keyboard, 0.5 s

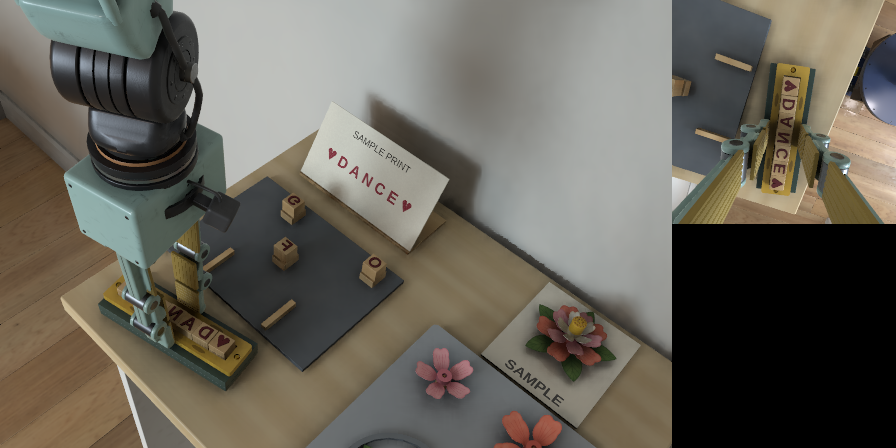R -134 679 451, 0 100 0, -53 0 -85, 41. Camera 727, 5 76 65, 100 -7 0

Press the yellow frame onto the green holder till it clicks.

> r3 z17
